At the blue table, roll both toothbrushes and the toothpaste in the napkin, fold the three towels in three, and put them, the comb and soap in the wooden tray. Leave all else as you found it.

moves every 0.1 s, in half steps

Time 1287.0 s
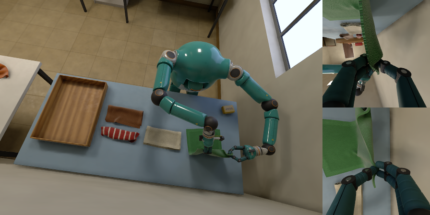C566 R590716278520588456489458410000t500494643i512506645m488506645e518680344 L637731273403520486512486402000t500506643i512493645m488493645e709709353

R512518474500492500500 L515512488500494500500
R516526467500492500500 L520518484500494500500
R517528464499494498500 L519520483500494500500
R513532466499492498500 L515522482500494500500
R510532467498492501500 L510522481497494499500
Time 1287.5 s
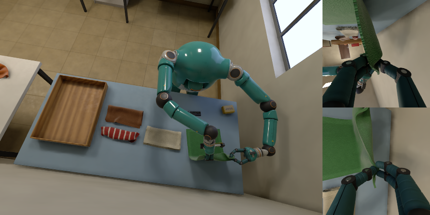C566 R594724269524588458496458409000t500494643i512506645m488506645e525685342 L641736268404520480517486402000t500506643i512493645m488493645e708711353

R504534469 L507526476492498494500
R503538471 L503530473487502492500
R500540477 L497532473482502491500
R498538484 L496532478481504490500
R500534494496500499500 L499526490479508488500
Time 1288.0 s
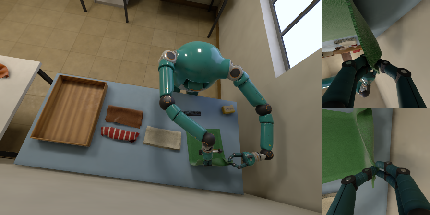C566 R594734262524587458497457410000t500494643i512506645m488506645e530691341 L642745262405525480513471405000t500506643i512493645m488493645e701716348

R501534502493500498500e481514500 L499524498476512487500
R499530509492500501500 L501524504476514487500
R498530513492500501500 L500522506476514485500
R499530515492500501500 L499522509474514486500
R500528517492500501500 L499520509474514488500
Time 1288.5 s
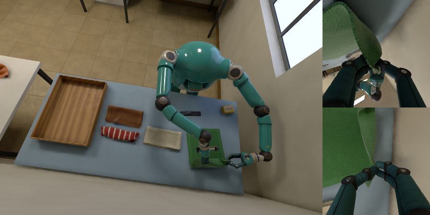C566 R595742265524584451497450413000t500494643i512506645m488506645e524695341 L642751264407534485495449414000t500506643i512493645m488493645e698717346

R500528519494500500500 L501520510476514487500
R500526519493500498500 L501518510476514485500
R500524519491500499500 L500516511476514485500
R500524519492500501500 L500516511476514487500
R502524518492500501500 L500516511474516488500
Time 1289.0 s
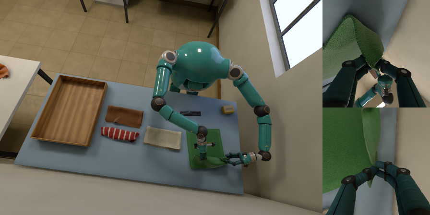C566 R595749270524580445497444417000t500494643i512506645m488506645e518699342 L642756267410543489476433430000t500506643i512493645m488493645e699717346

R500522517492500501500 L500516511474516488500
R499520515492500501500 L500514511474516488500
R500520517492500501500 L500512513475516490500
R500522519492500501500 L500512513475516490500
R500518519492500501500e489508504 L500512511474514488500
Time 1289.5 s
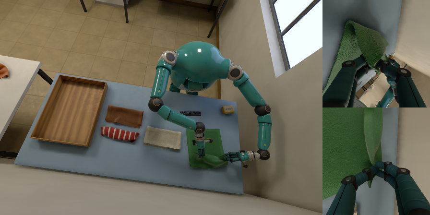C566 R595755275523575438497437422000t500494643i512506645m488506645e514704343 L642760270414551492459422453000t500506643i512493645m488493645e700717347

R500518519492500501500e491506503 L500512511474514488500
R500518519490500501500 L500512513473516490500
R500518519490500501500 L500514513475516490500
R500516519491500499500 L500512513474516488500
R501520521491500499500 L500510513475516490500
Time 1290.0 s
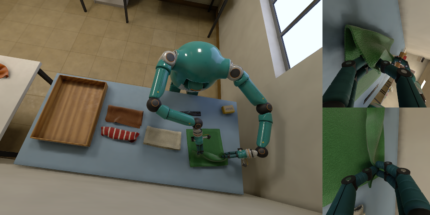C566 R594759280523569432497430428000t500494643i512506645m488506645e512707344 L642764274419558491444419480000t500506643i512493645m488493645e703716350

R502520523492500501500 L501512515476514492500
R502518523492500501500 L499514515476514492500
R502518523492500501500 L500514513475514490500e515492512
R500516519490500501500 L500510511475516490500
R499514515492500501500 L500508511476514492500
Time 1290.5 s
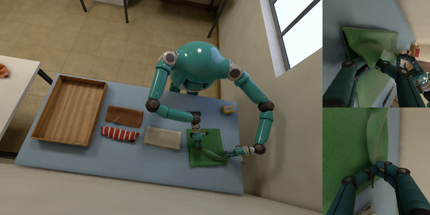C566 R595764286523563426498424435000t500494643i512506645m488506645e510713346 L642767277423563489436424508000t500506643i512493645m488493645e707715353

R501508508496500499500 L500506506486508496500
L501502502
hold
L500500500500500500500
hold
R504504501 L502502499
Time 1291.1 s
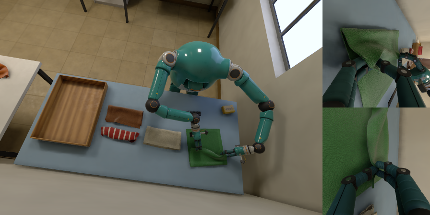C566 R595765286523562425497424436000t500494643i512506645m488506645e510715346 L642768278424563488435425512000t500506643i512493645m488493645e708715354

R508508499 L504504499
R508510499 L504506501
R508510499t500511495m500492497 L504506501i500513494
Rt500505497i500496498m500497498 Lt500491495i500507497m500507497
Rt500494500i500505500m500506500 Lt500504500i500496500m500496500
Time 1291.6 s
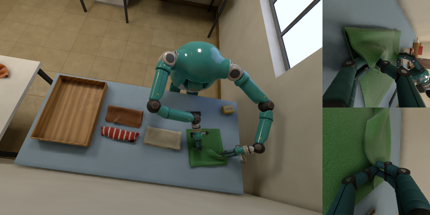C566 R597767286523562425497424435000t500494643i512507645m488507645e512716346 L643769278424563488435425512000t500506643i512493645m488493645e708716355

Rt500487502i500512501m500512502 Lt500513502i500489501m500489501
Rt500486502i500513501m500512502 Lt500515502i500488501m500487501
Ri500509501 Lt500512502i500490501
Rt500496501 Lt500505501i500496501m500495501
Rm500501500
Lm500500501
Lt500499500m500501500
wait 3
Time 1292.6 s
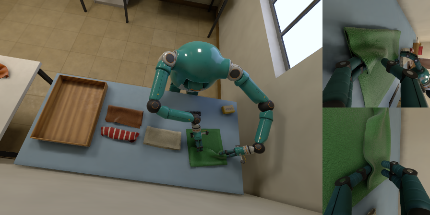C566 R597767286523562425497424435022t500480646i512519646m488519647e512716346 L643769278424563488435425512022t500520646i512481647m488481647e708716355

hold
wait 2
R500500506t500498500i500502500m500502500e500494500 L511500500t500502500i500498500m500498500
R500500513 L521500499
R501498515 L527500497
R500502517 L529500498
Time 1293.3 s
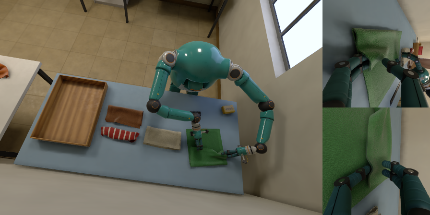C566 R597767289523562425497424436026t500478646i512521646m488521647e512716346 L648769277424563488435425512025t500522646i512479647m488479647e709716355

R500498517 L533498497
R500498519 L533500497
R498498518 L531500498
R500496517t500496500i500504500m500504500 L527498499t500504500i500496500m500496500
R500490517 L523490500
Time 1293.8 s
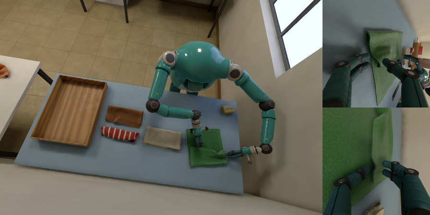C566 R597766294523562425497424435030t500476646i512523647m488522647e510716346 L656768277424563488435425512029t500524646i512477647m488477647e710715356

R499482515 L522482501
R499470515e494478496 L522472503
R499462515e494472496 L520464503
R498464513e495476498 L517466505
R499470509 L512472504
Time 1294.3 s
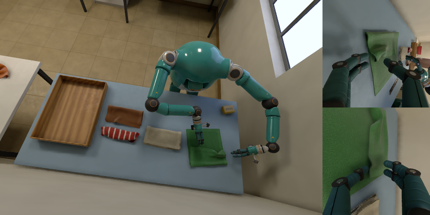C566 R596757298523562425497424436034t500474646i512525647m488525647e509711346 L661760278424564488435425512033t500526646i512475647m488475647e712711358

R499486504 L505486502
hold
R500500500
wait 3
R501500502
hold
